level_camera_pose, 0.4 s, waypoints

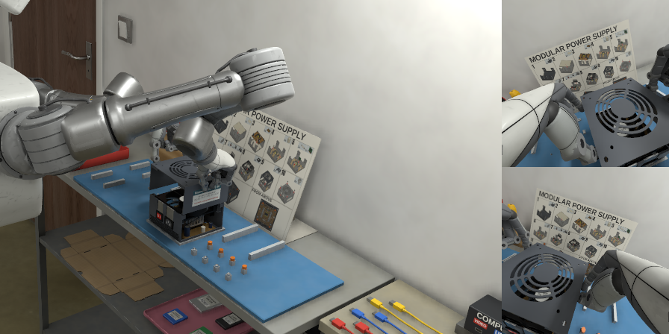R -37 752 1557, -16 95 27, 78 -4 62, 0, tips 17 39 134, 17 61 135, 7 47 78, -11 44 70. L -144 746 1681, 20 96 -22, -73 -1 -69, 50, tips 11 -5 133, 14 -95 135, 7 -47 79, -11 -44 70. Base. Camera 922, 4 41 91, 100 -9 0
R491688639484595527578496562000t500500500i500500500m500500500r500500500 L464687670520596478427499431050t500500500i500500500m500500500r500500500 B500500500

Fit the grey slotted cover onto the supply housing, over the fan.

R490691640482595527578497562000t500501500 L464689670520595478428499431049t500498500i502500500m500500499
